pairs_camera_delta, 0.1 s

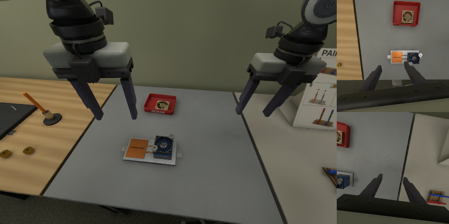R 265 -4 397, 0 70 72, 99 8 -7, 74. L -136 4 332, 0 70 72, 100 -2 2, 80. Base. Head -4 46. Camera 429, 0 -70 -72

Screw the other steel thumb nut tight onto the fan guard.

done
